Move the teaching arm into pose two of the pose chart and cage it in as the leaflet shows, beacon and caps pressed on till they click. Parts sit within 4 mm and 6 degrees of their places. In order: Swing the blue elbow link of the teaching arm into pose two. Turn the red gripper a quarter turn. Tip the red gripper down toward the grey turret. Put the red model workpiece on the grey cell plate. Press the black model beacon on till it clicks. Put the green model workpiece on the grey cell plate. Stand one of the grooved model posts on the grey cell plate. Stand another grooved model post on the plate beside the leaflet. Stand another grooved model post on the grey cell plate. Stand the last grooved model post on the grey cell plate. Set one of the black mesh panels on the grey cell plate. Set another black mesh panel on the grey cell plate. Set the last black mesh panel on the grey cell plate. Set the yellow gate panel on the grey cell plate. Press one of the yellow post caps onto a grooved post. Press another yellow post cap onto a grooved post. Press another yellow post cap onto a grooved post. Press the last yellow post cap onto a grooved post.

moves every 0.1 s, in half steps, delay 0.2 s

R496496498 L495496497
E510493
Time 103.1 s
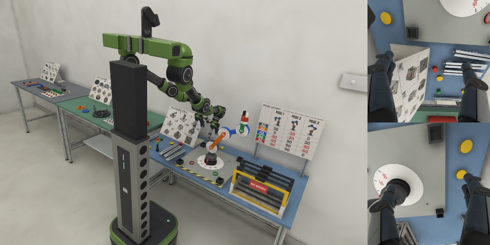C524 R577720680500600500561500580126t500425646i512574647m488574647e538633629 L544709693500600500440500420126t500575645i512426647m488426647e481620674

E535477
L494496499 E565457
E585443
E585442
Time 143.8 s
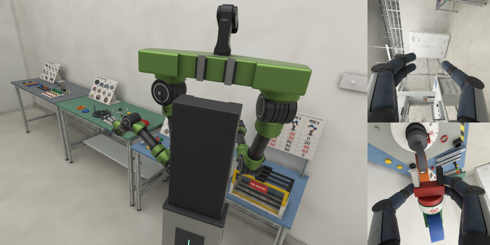C524 R584683612458564565413492452048t500467644i512531646m488533647e594655481 L395641549416507553506600496050t500534646i512467646m488468646e506658479

R489510510528512501500
hold
hold
hold
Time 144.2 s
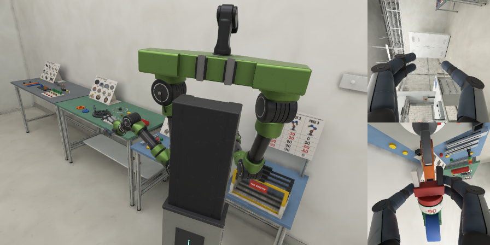C524 R583686615464551578409500458048t500467644i512531646m488533647e592657477 L395641549416507553506600496050t500534646i512467646m488468646e506658479

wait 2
Rt500526492i500478494m500477494
Rt500509499i500492499m500492499
Rt500499500i500501500m500501500
Rt500498500i500502500m500502500
Rt500497500i500503500m500503500
Rt500497500i500504500m500504500
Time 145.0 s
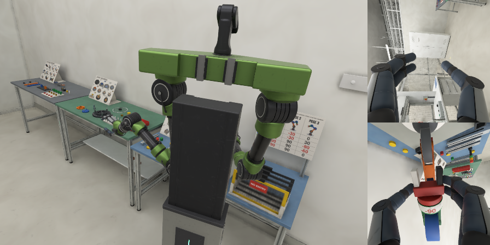C524 R582686615464550579409500459052t500464645i512532647m488534647e592657477 L395641549416507553506600496050t500534646i512467646m488468646e506658479

Rm500503500
hold
R504500492t500497500i500506500m500504500
R510490480t500493501i500509500m500507500
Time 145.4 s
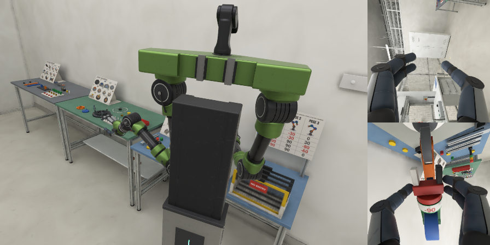C524 R582685615464550579409500459059t500461645i512536647m488538647e592657477 L395641549416507553506600496050t500534646i512467646m488468646e506658479

R518476460
R529462431496502499500
R535458405491506499500t500505500i500495500m500495500
R534470385477512495500t500512500i500488500m500489500
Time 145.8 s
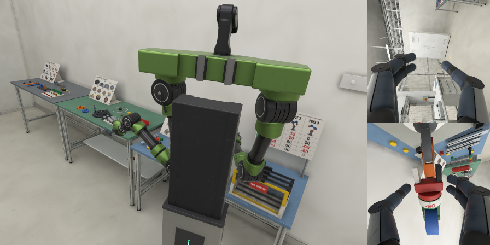C524 R585683610465551579409500459072t500455646i512544647m488544647e593658472 L395641549416507553506600496050t500534646i512467646m488468646e506658479

R528492372463520492500m500488500
R523510365452522491500t500504499i500497499m500497499
R520522362451524492500t500515497i500488498m500488498
R520530362449522492500t500506499i500496499m500496499
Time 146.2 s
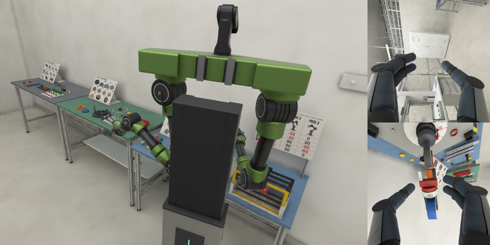C524 R590680591473564572406498467051t500465646i512534647m488534647e594660460 L395641549416507553506600496050t500534646i512467646m488468646e506658479

R519532364451522492500t500517496i500486498m500486498
R516528382458518493500t500495502i500502501m500502501
R514522404465516495500t500494502
R508514438
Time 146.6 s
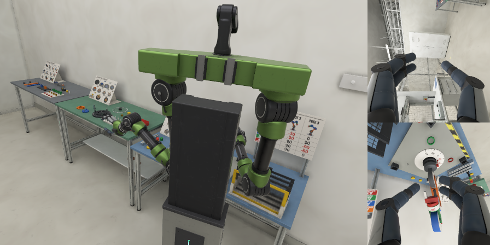C524 R593685570484581556402494480030t500477643i512525645m488525645e594660452 L395641549416507553506600496050t500534646i512467646m488468646e506658479

R503508467487506498500
hold
hold
R501500497
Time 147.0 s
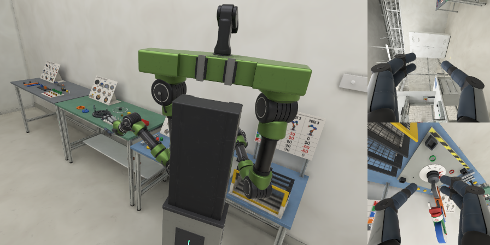C524 R594687562487586549401494485045t500469646i512530647m488530647e594660450 L395641549416507553506600496050t500534646i512467646m488468646e506658479

hold
R501498497
hold
hold
R500500500
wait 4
B502503500
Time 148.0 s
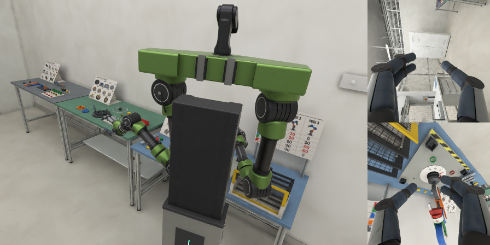C524 R594688563487587548401494485045t500468646i512530647m488531647e594660450 L395641549416507553506600496050t500534646i512467646m488468646e506658479

B505509500
B508515500
B511521500
B514526500
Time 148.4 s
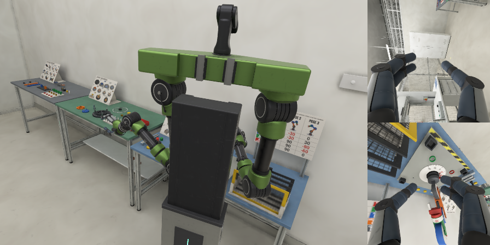C524 R592688565487587548401494485045t500468646i512530647m488531647e592660453 L393640551416507553506600496050t500534646i512467646m488468646e503658481

B517532500
B520537500
B522542500
B524546500
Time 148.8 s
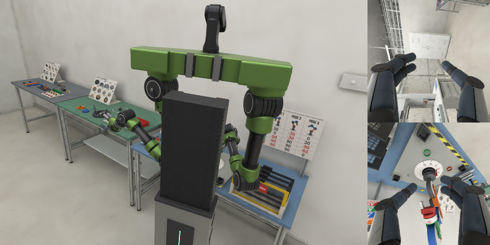C524 R581688577487587548401494485045t500468646i512530647m488531647e581660465 L382641563416507553506600496050t500534646i512467646m488468646e493658493

B527550500
B529554500
R498500501 B530557500
B531560500
